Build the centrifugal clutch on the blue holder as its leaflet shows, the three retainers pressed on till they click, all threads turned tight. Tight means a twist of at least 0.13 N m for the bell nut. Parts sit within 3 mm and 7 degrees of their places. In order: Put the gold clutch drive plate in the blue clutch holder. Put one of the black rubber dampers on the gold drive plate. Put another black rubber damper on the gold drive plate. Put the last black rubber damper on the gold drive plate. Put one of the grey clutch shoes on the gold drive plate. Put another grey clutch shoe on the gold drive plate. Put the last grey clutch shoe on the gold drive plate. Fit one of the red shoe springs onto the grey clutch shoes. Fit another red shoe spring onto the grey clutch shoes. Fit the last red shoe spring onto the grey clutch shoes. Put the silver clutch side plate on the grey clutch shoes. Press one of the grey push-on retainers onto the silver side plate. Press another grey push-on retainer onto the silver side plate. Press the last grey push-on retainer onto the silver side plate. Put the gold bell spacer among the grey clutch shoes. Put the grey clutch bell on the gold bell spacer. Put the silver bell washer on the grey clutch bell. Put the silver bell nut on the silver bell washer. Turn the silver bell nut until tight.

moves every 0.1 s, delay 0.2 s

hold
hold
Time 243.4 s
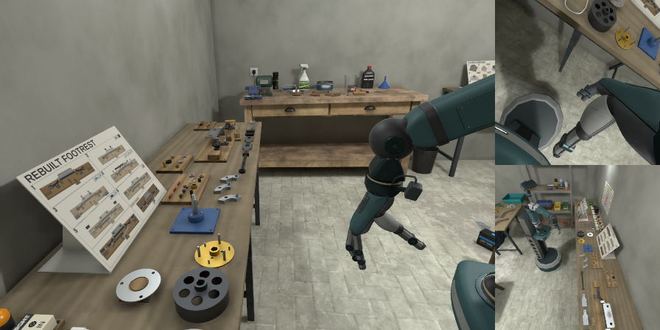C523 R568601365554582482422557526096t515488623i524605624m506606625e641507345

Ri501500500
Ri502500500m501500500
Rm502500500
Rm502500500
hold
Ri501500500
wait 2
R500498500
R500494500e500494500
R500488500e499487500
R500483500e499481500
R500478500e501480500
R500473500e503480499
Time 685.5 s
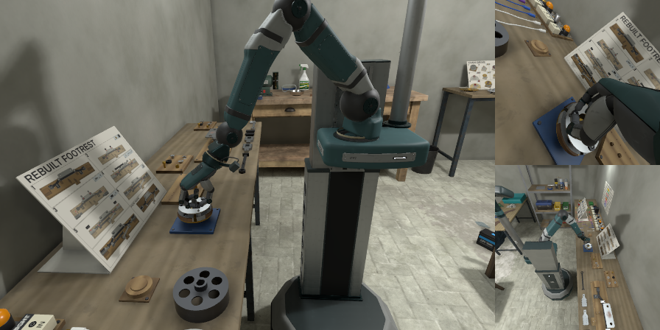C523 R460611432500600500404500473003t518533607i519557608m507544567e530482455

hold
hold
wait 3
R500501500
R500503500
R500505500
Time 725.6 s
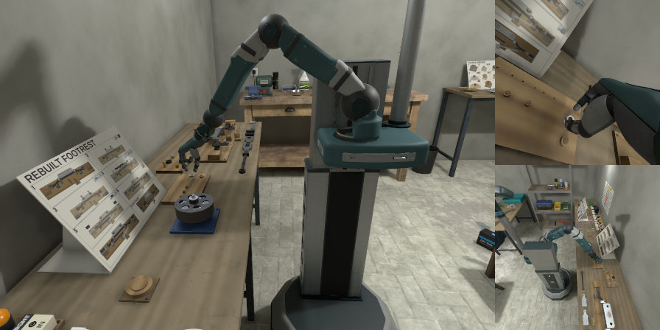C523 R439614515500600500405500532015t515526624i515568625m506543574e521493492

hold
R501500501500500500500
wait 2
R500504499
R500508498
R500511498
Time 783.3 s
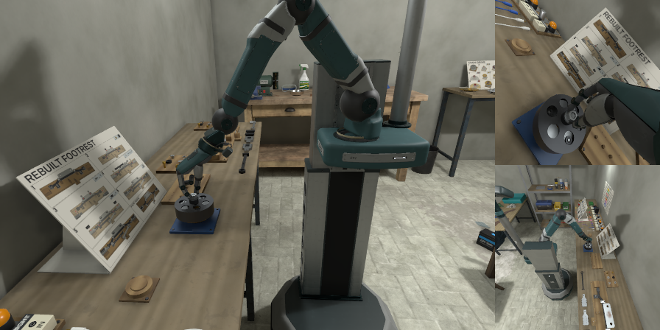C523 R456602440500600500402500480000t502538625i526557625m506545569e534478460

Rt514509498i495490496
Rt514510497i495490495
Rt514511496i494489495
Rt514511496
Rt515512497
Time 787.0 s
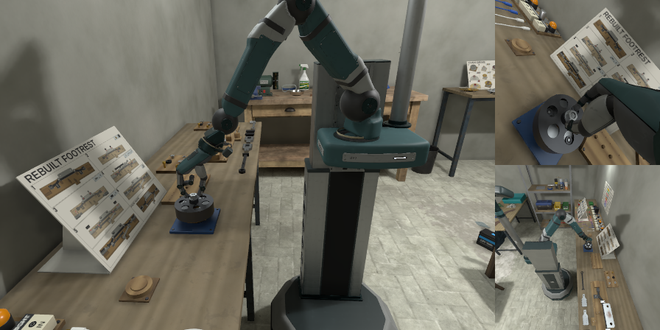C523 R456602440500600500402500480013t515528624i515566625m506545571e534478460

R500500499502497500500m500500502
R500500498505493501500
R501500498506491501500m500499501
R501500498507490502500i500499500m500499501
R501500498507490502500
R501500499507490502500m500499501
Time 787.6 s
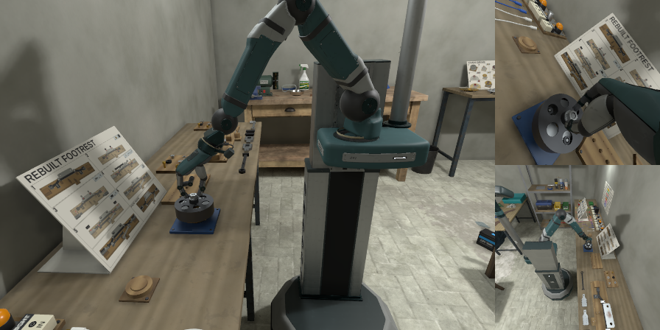C523 R456602440498600507405500470013t515527624i515567625m507545573e534478459

R501500499507490503500
R501500498506490503500
R501500498505493503500
hold
R500500500501499500500
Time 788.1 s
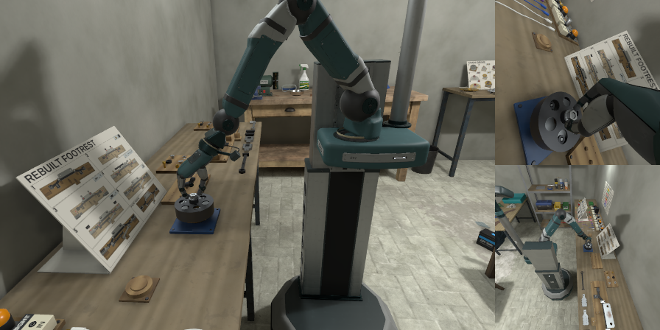C523 R456602440491598518412500453012t515527624i515566625m507543574e534478459

hold
Rt500501500i500499500
Rt500505500i500495500
hold
Rt500505500i500495500
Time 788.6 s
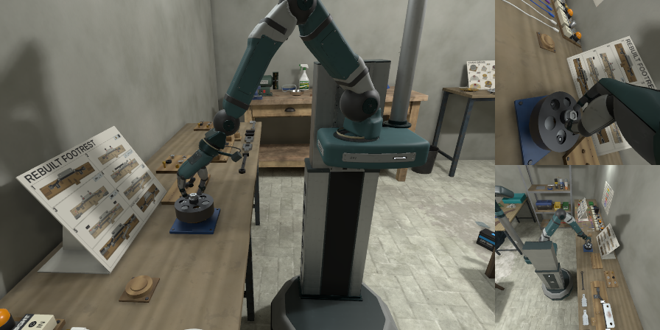C523 R456602440490598519413500451011t515529624i515565625m507543574e534478459

Rt499500500i501495500
Rt500504499i501496499
Rt501510497i502491497m500500498
Rt501516495i502486495m500500497
Rt501516495i502486495m500500497
Rt501516495i502485495m500500497
Rm500500497
Rt502516495m500500497
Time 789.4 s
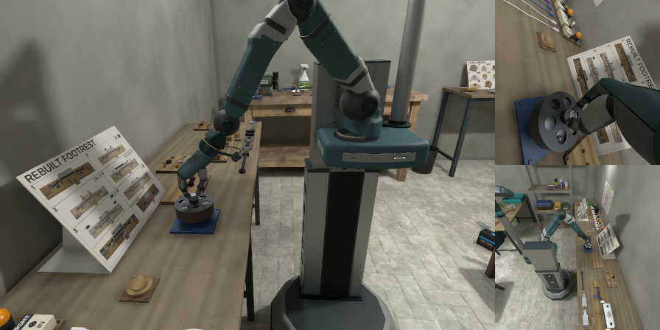C523 R456602440490598519413500451005t515532624i516561625m507544571e534478459

Rm500500497
hold
Rm500500497
hold
Rm500500497
hold
hold
Rm500501499
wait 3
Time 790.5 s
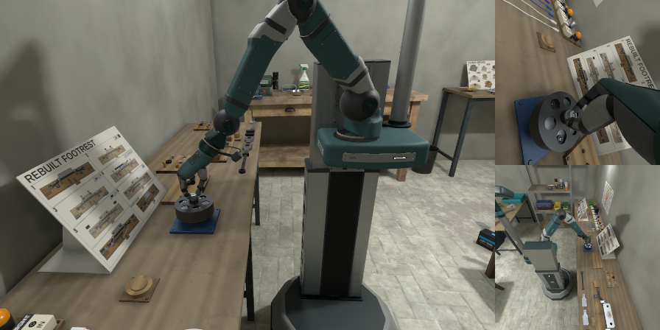C523 R456602440490598519413500451005t515532624i516561625m507545563e534478459

Rt501514496i502487496m500500501
Rt500500499i500500499m500500502
Rt500495500i501505500m500500503
Rt496496500i504504500
Rt491499500i509501500m500500502
Rt487504500i511496500m500500502
Rt489506500i510494500
Rt496509500i504492500m500500502
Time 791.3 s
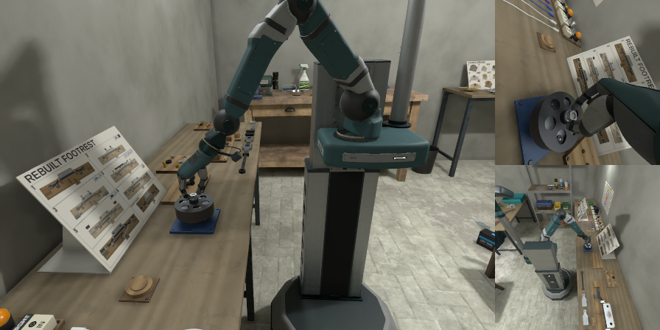C523 R456602440490598519413500451010t507529624i524563625m507545567e534478459

Rt506512499i497488497
Rt512516498i493484495
Rt515511499i494488496
Rt514510498m500500501
hold
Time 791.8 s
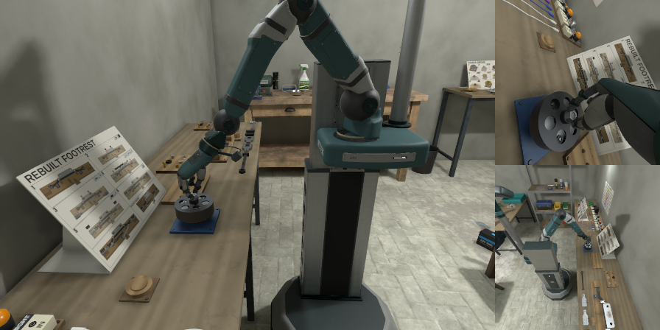C523 R456602440490598519413500451000t504537625i526555625m507545569e534478459

Rt514511496i494489494
Rt515512496i494488494
Rt515513496
Rt513510496i496488494
R499502503t514510496
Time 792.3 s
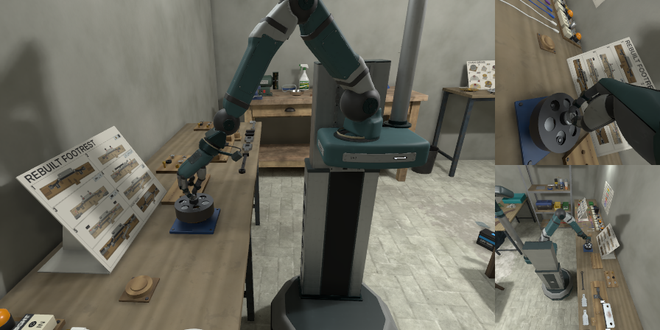C523 R456602439490598519413500451000t506540623i521556625m507545570e534478458

hold
Rt510494502i497504501
Rt508492501i498509502
Rt506490501i498511502
R502505499t501491501i500510502
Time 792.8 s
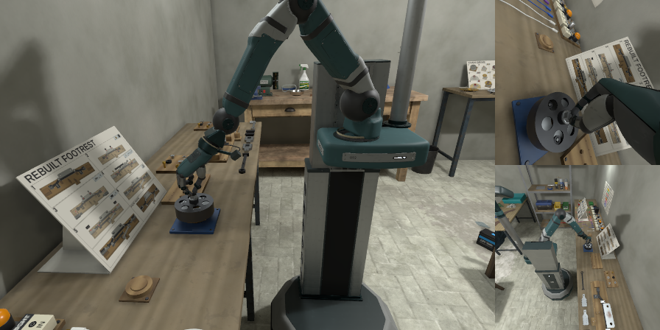C523 R456601440489598519413500451000t513537623i516555624m507545570e535478459

Rt494495501i505506501
R500501500t488502500i511498500
Rt487506500i513494500
Rt492508500i508493500
Rt501510499i500490498
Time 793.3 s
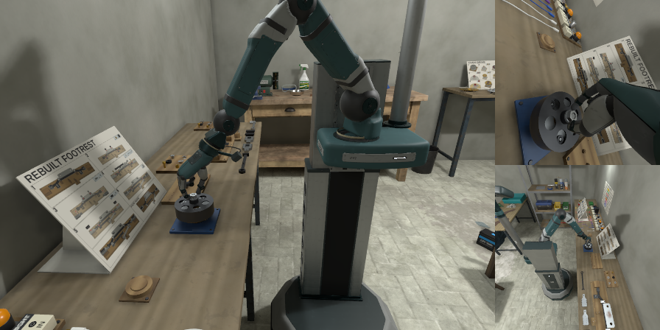C523 R456602440490598519413500451008t505530624i526562625m507545570e534478459

Rt510514498i494486496
Rt513515497i493484494
R500500500t514510499i495490497
Ri495490496
Rt513510498
Rt514511497i495489495m500500501
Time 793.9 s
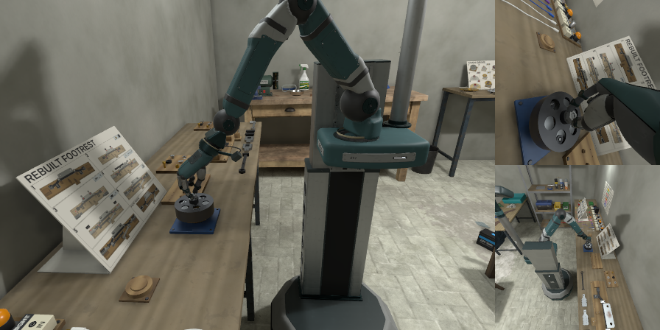C523 R456602440490598519413500451000t505537624i526555625m507545570e534478459

Rt514512496i495489494
Ri495488494
Rt514511496
Ri497488495
R500503503
Rt509507498i499491496
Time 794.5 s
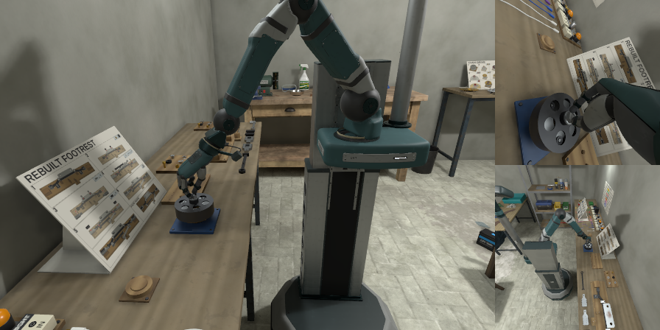C523 R456602439490598519413500451000t507539623i521556625m507545570e535478458

Rt506498500i500501499
Rt504490501i501509501
Ri500511502
R501504502t503491502
Rt504494501i498504501
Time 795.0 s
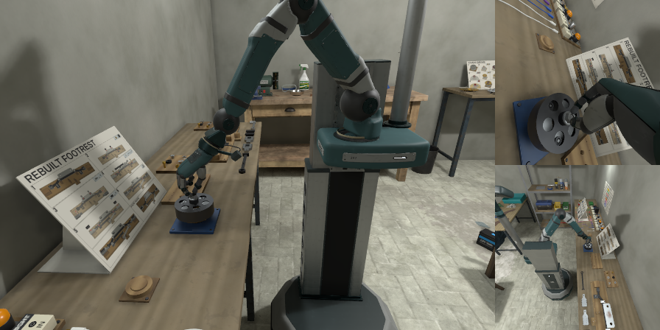C523 R456601439489598519413500451000t510537623i519556623m507545570e535478459

R500501500t504498500i496501500
Rt499500500i501500500
Rt500501500i499500500m500499502
Rt501500500i498501500m499499504
hold
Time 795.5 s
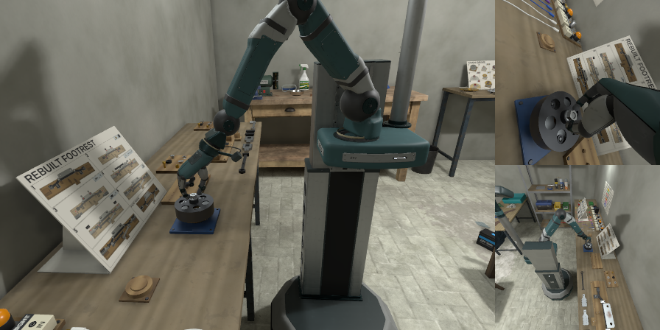C523 R456603440490598519413500451012t513528624i518565625m507544571e534478459

Rt502504500i498497500
hold
Ri500496500
Rt500499500i500495500
Ri500497500
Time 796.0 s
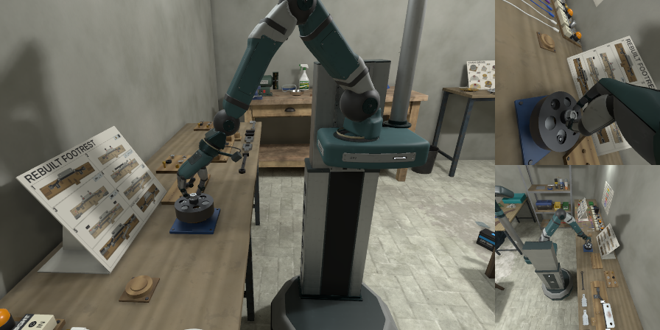C523 R456602440490598519413500451008t515530624i515563626m506544574e534478459

Rt501505499i501495499m500500499
Rt501511497i501490496m500500497
Rt502516495i503486494
Rm500500497
Ri502486495m500500497
Rt501514496m500500497
Rm500500497
Rm500500497
hold
Rm500500497
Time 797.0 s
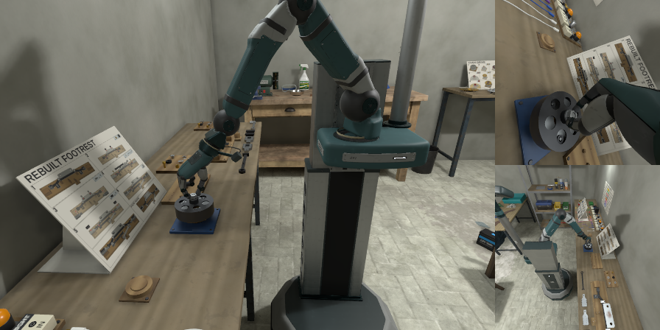C523 R456603440490598519413500451005t515532624i515561625m506544567e534478459

hold
Rm500500497
hold
hold
Rm500501499
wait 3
Rt501511497i502489497m500500501
Rt500498500i500502500m500500502
Rt499495500i501505500m500500503
Rt495496500i505504500
Rt490500500i509500500m500500503
